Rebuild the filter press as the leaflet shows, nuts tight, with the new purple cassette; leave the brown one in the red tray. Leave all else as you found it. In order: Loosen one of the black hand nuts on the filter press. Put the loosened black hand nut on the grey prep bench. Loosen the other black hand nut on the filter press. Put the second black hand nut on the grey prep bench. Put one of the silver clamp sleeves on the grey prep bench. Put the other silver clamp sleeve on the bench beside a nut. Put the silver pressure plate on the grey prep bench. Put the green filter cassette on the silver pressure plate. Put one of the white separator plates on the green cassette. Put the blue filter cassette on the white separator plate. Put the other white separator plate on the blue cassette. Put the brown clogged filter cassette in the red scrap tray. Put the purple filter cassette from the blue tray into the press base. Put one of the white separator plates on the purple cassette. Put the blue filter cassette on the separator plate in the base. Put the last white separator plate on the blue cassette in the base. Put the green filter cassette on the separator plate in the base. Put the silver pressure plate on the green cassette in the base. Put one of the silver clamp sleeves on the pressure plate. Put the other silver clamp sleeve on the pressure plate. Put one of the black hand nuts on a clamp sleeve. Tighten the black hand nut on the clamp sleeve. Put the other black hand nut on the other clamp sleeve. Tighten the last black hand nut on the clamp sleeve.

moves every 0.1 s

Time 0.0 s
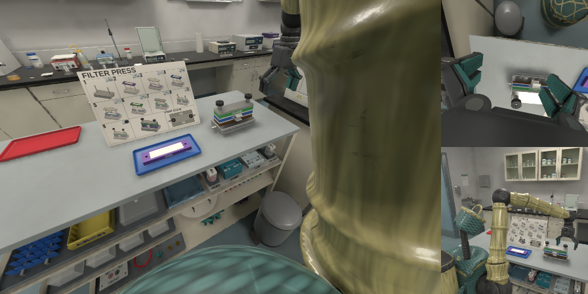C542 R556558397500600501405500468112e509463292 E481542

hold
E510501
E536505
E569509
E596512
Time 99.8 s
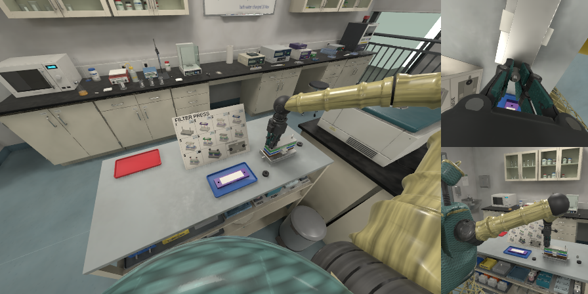C544 R572643406500600500541500409015e646534327 E486544

hold
R499498500
R499491500
R500483499
R500475499
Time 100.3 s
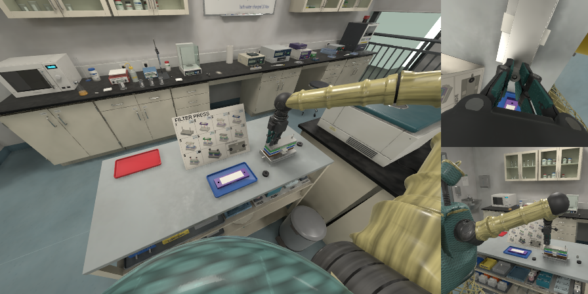C544 R572639406500600500542500409015e647533326 E486544

R500472497
R503479484
R508491470e523510475
R512509461
R513526459500500500500
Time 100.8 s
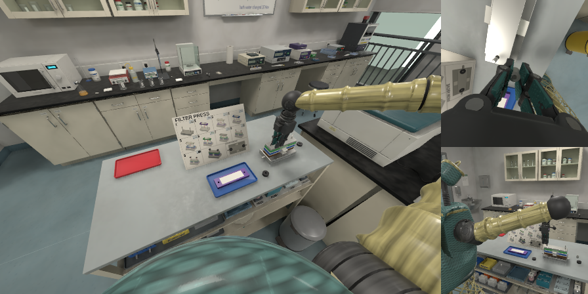C544 R576635394500600501541501409015e655535316 E486544

R511537462
R509540466e520529483
R508543469e516530488
R507545473e511525493
R505546482e505519501
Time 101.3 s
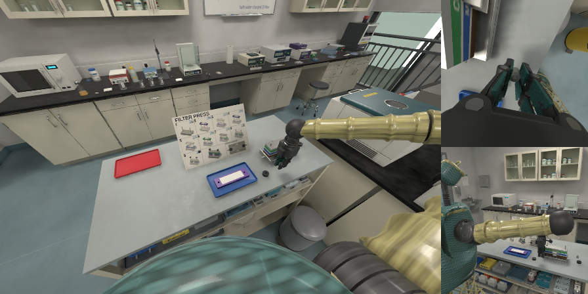C544 R581658377500600500541500409015e665550307 E486544

R503543490e498511509
R501531496e496505510
R499517498e497503507
R499507499
hold
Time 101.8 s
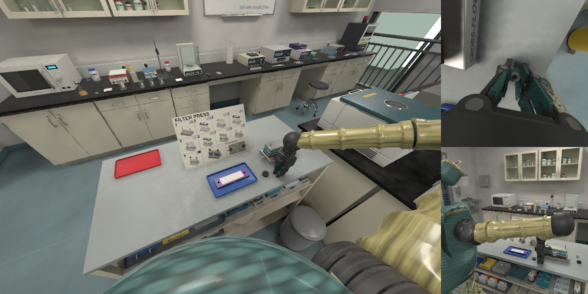C544 R581671375500600501541500409015e664553311 E486544

hold
R500500500500500500523
hold
hold
hold
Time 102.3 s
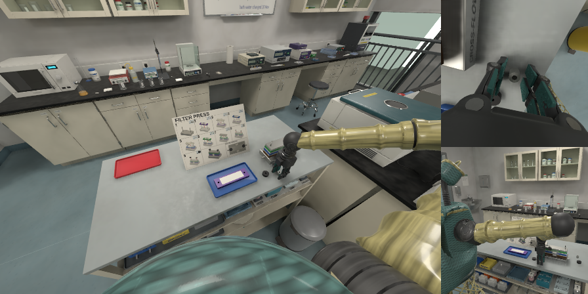C544 R582671375500600500541500409038e664553311 E486544

R499497500
R499489500
R499479500
R500467502e506498486
R501458506e506496485
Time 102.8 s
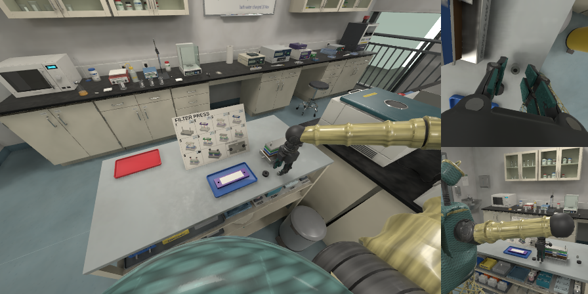C544 R582659376500600501541501409038e666552307 E486544

R502456514e502490491
R504458523e496484500
R506464531e491480507
R507469536e487478512
R508474539e484478516
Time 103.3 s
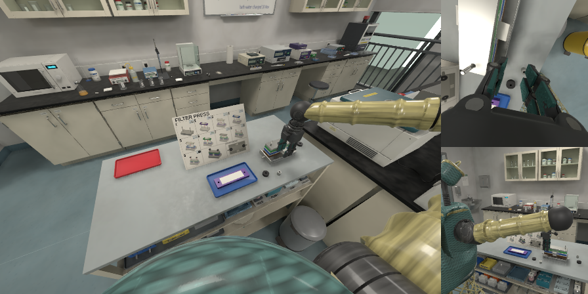C544 R585640391500600500541500409038e664544307 E486544

R508477543e483480519
R508482544e482484521
R508486543e481486522
R507491535e484490518
R505494526e488494514
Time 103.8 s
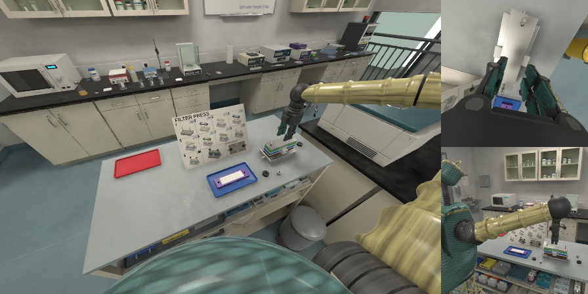C544 R589632412500600500541500409038e654536317 E486544

R502497513
hold
hold
hold
hold
hold
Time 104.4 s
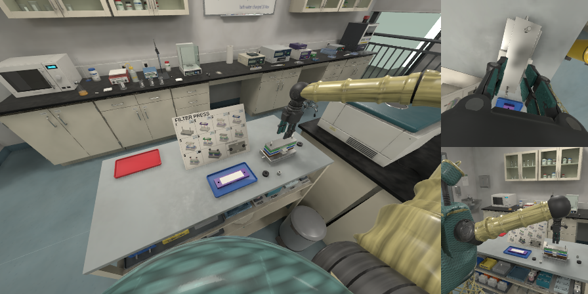C544 R590632414500600501541501409038e653535319 E486544

R500500499
R501500499
hold
hold
hold
R499499500500500500538
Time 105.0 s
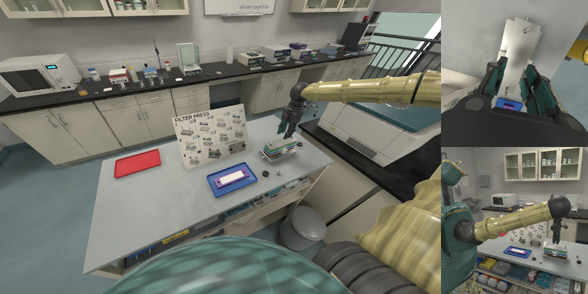C544 R590632414500600501541501409038e653535319 E486544

hold
hold
hold
hold
hold
R499504500
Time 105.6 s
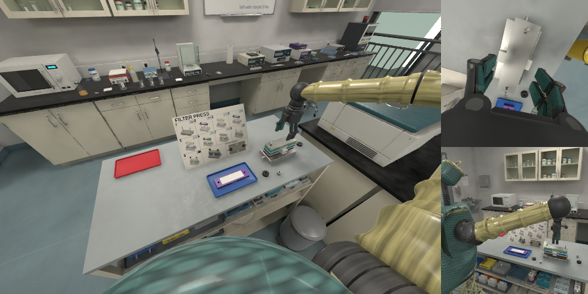C544 R590632414500600501541501409076e653535319 E486544

R500512500
R500521499
R500527500
R500527500e498509508
R499522500e499508506
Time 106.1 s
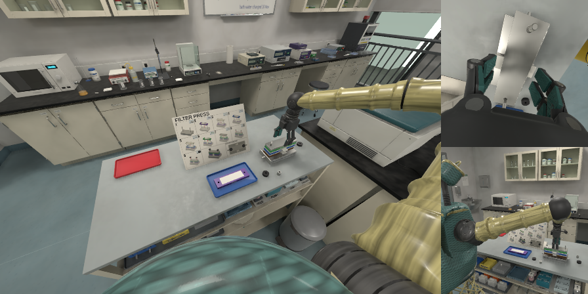C544 R590644414500600500541500409076e652538322 E486544

R499514499e499505504
R499505499e500502501
hold
hold
hold
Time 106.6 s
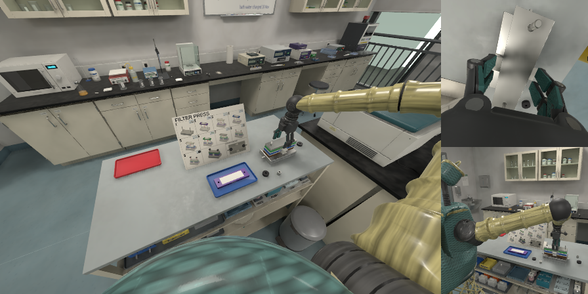C544 R590647414500600501541501409076e651539323 E486544

R500500500500500500460
R500500499500500500460
R499499499500500500460
R499499500500500500460
R499497500500500500490
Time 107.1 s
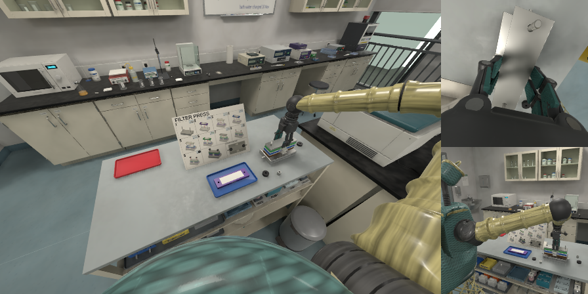C544 R590647414500600500541500409056e651539323 E486544

R499488500500500500490
R499476500500500500490
R499464499
R497460501e502491492
R492465513500500499500e491489506
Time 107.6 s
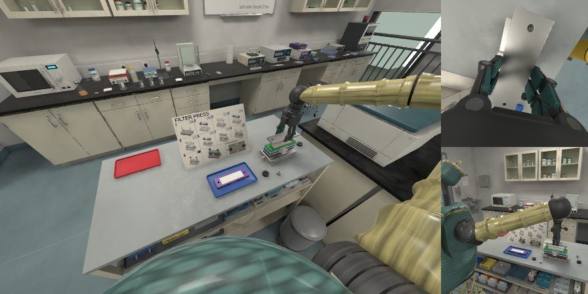C544 R590634415500600500541500409056e652536320 E486544

R486479528
R481499538
R480514539
R481522537e468506537
R482525535
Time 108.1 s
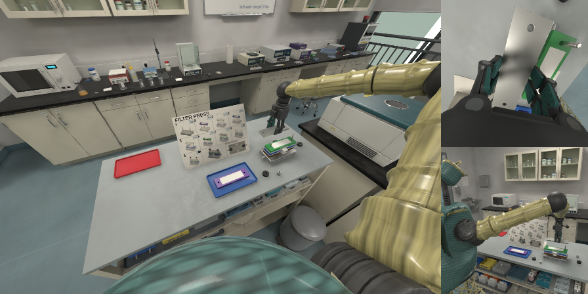C544 R581640434500600499541499409056e637533337 E486544

R483529533
R484532531
R486535527
R489537522501499500500e478524525
R492537514e485525519
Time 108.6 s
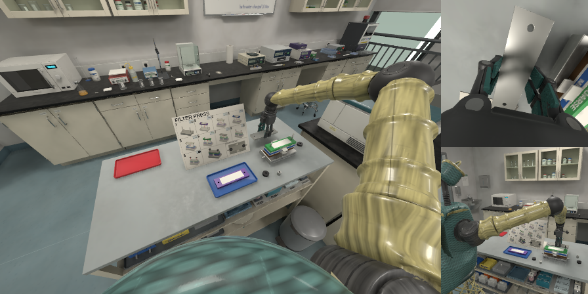C544 R574660449500600499542499409056e621543354 E486544

R496534507
R498523502
R500511500
R500501499
R500498498
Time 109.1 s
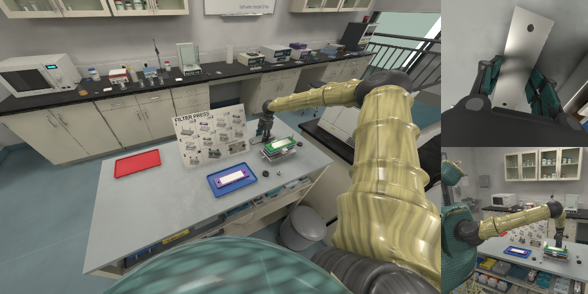C544 R573670451500600500542500409056e618550358 E486544

hold
hold
R499501499500500500520
hold
hold
hold
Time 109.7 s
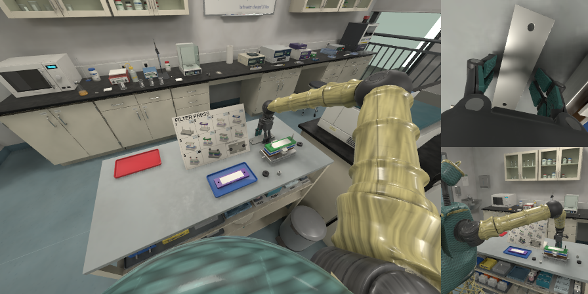C544 R573671451500600500542500409076e618550358 E486544

R500498499
R500487499
R501475497
R504463489e515480484
R509456480e523476476
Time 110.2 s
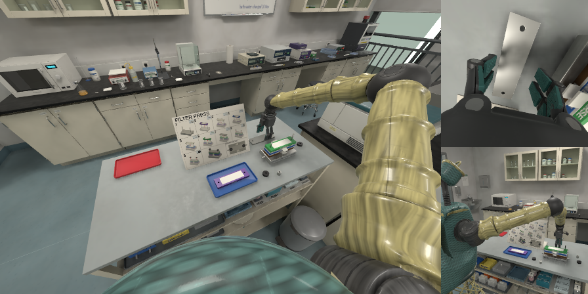C544 R575659448500600501542501409076e621545354 E486544

R513456471e529476470
R516460465e533479466
R517464462e535483463
R519468459499501499500e535488461
R520471457
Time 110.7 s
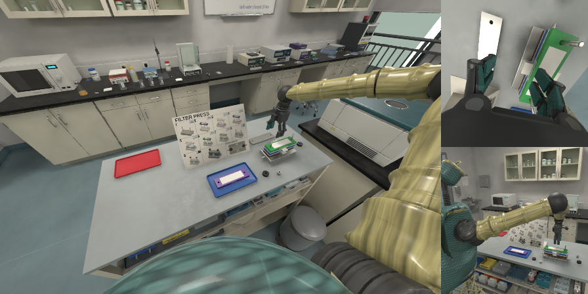C544 R584639428500600501541501409076e639534335 E486544

R519474458
R516480464499500500500
R511487473e522505474
R506493486
R502498495
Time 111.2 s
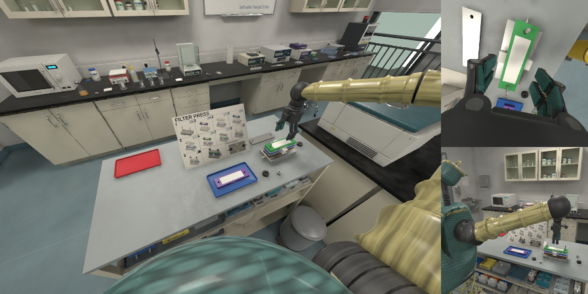C544 R590631415500600501541501409076e653535319 E486544

hold
hold
R499510499
R500522499
R500532500
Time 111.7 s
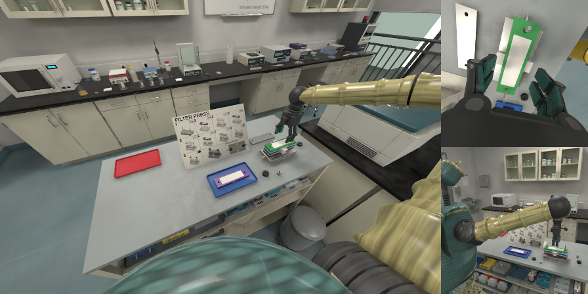C544 R590638414500600500541500409076e652536320 E486544

R500534500e498511510
R499531499e498511509
R499524499e498508507
R499512500
R500503500
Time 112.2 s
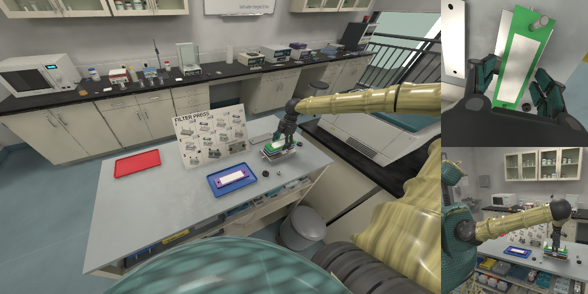C544 R590651414500600500541500409076e651540325 E486544

hold
hold
R499499500500500500460
R499500500500500500460
R499499499500500500460
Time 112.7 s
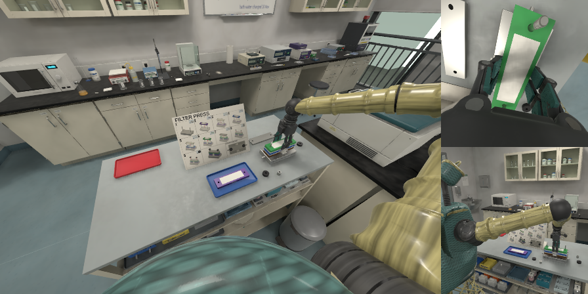C544 R590651414500600500541500409056e651540325 E486544

R499499499500500500460
R499497500500500500490
R499482500500500500490
R499466500500500500490
R499457499e505489487
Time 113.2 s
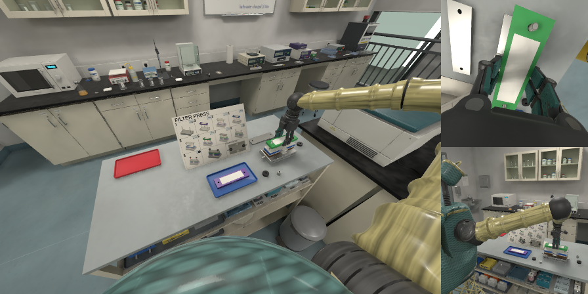C544 R590641414500600500541500409056e651537322 E486544

R498458501e503491491
R493469513e491489505
R487483527e478487521
R482500537e470490532
R480512540e467497537
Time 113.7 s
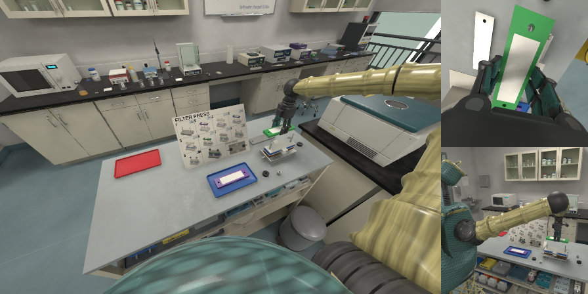C544 R585632426500600499541499409056e645532328 E486544

R481522538e467504537
R482527536e469509535
R483531534e470513533
R484534531501499500500e472517531
R487537527e475521528
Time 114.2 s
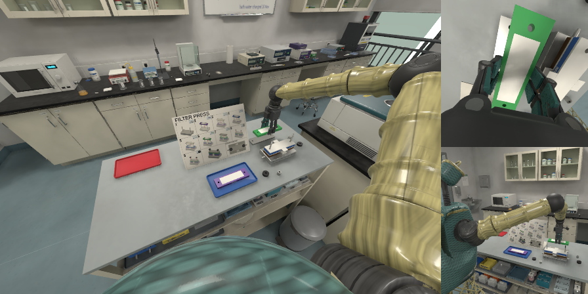C544 R576648445500600499542499409056e627537348 E486544

R489539523
R493540515
R496536508
R499526502
R500515499
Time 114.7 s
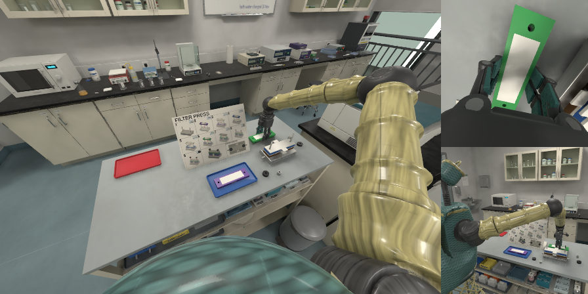C544 R573667451500600499542499409056e618547357 E486544

R500506498
hold
hold
hold
hold
R500501500500500500540
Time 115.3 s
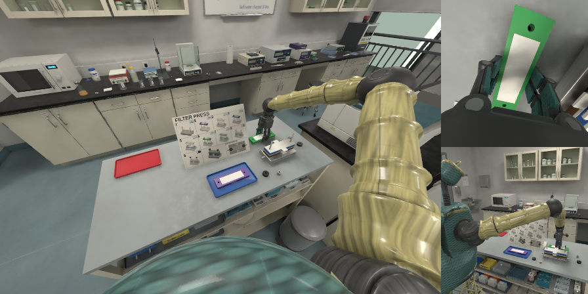C544 R573667451500600500542500409056e618548358 E486544

R500501500500500500540
R500501500500500500540
R500500500500500500540
R500499499500500500519
hold
